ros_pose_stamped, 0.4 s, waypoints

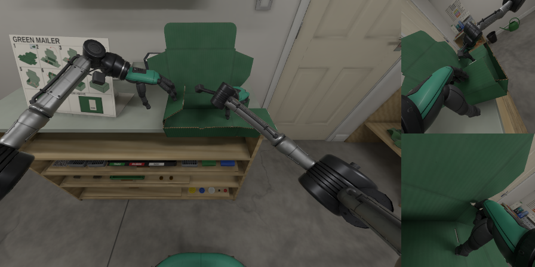R 676 -137 895, 29 -19 -94, 80 -49 35, 69, tips 13 -12 122, 15 100 125, 7 44 74, -10 40 66, -21 39 60. L 594 149 975, 5 -24 -97, -22 95 -24, 84, tips 15 2 124, 21 -97 126, 4 -96 126, -12 -97 122, -27 -95 107. Base. Head 0 39. Camera 136 2 1291, 69 1 -73, 1 -100 0
right_pose: {position: {x: 0.6758, y: -0.1372, z: 0.8952}, orientation: {x: 0.858, y: 0.482, z: 0.082, w: 0.158}}
right_gripper: {position: 0.0688}
right_thumb: {thumb_x: 0.0133, thumb_y: -0.0121, thumb_z: 0.1217}
right_index: {index_x: 0.0147, index_y: 0.0997, index_z: 0.1249}
right_middle: {middle_x: 0.0072, middle_y: 0.0437, middle_z: 0.0744}
right_ring: {ring_x: -0.0096, ring_y: 0.0402, ring_z: 0.0662}
right_little: {little_x: -0.0211, little_y: 0.0390, little_z: 0.0597}
left_pose: {position: {x: 0.5942, y: 0.1494, z: 0.9745}, orientation: {x: -0.111, y: 0.986, z: -0.122, w: 0.014}}
left_gripper: {position: 0.0837}
left_thumb: {thumb_x: 0.0149, thumb_y: 0.0023, thumb_z: 0.1244}
left_index: {index_x: 0.0208, index_y: -0.0971, index_z: 0.1257}
left_middle: {middle_x: 0.0041, middle_y: -0.0958, middle_z: 0.1256}
left_ring: {ring_x: -0.0124, ring_y: -0.0966, ring_z: 0.1218}
left_little: {little_x: -0.0272, little_y: -0.0950, little_z: 0.1070}
base: {forward: 0.0000, left: 0.0000, turn_left: 0.000}
head: {pan: 0.008, tilt: 0.686}

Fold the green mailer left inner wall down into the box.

right_pose: {position: {x: 0.6789, y: -0.1403, z: 0.8738}, orientation: {x: 0.856, y: 0.481, z: 0.078, w: 0.172}}
right_gripper: {position: 0.0535}
right_thumb: {thumb_x: 0.0190, thumb_y: -0.0083, thumb_z: 0.1231}
right_index: {index_x: 0.0160, index_y: 0.0913, index_z: 0.1271}
right_middle: {middle_x: 0.0063, middle_y: 0.0443, middle_z: 0.0751}
right_ring: {ring_x: -0.0096, ring_y: 0.0402, ring_z: 0.0663}
right_little: {little_x: -0.0208, little_y: 0.0391, little_z: 0.0601}
left_pose: {position: {x: 0.5992, y: 0.1435, z: 0.9303}, orientation: {x: -0.059, y: 0.997, z: 0.046, w: -0.005}}
left_gripper: {position: 0.0960}
left_thumb: {thumb_x: 0.0148, thumb_y: 0.0125, thumb_z: 0.1235}
left_index: {index_x: 0.0218, index_y: -0.1078, index_z: 0.1226}
left_middle: {middle_x: 0.0042, middle_y: -0.1089, middle_z: 0.1253}
left_ring: {ring_x: -0.0125, ring_y: -0.1066, ring_z: 0.1218}
left_little: {little_x: -0.0283, little_y: -0.1040, little_z: 0.1029}
base: {forward: 0.0000, left: -0.0001, turn_left: 0.000}
